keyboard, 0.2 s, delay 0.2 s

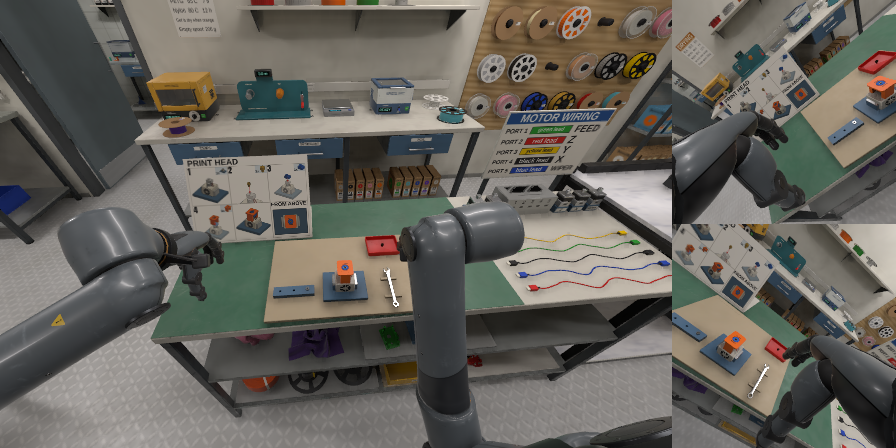R 161 413 338, 0 100 0, -7 0 100, 96, tips 17 -13 122, 29 106 123, 6 107 125, -13 40 66. L -252 405 311, 0 100 0, 7 0 -100, 69, tips 17 -4 123, 27 -89 125, 6 -89 125, -13 -40 67. Camera 668, 0 66 75, 100 0 0

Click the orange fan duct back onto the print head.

R> x1
